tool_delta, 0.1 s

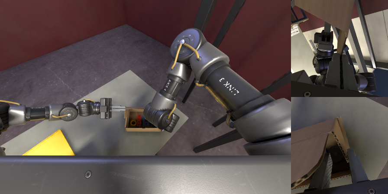R 92 599 267, 0 87 49, 100 3 -7, 28. L -118 522 278, 100 0 -1, 1 -56 83, 2. Base. Head 0 56. Camera 764, 0 83 56, 100 0 0

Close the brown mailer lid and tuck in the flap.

R503520476498486501500 L500495501500500506498 B500500500
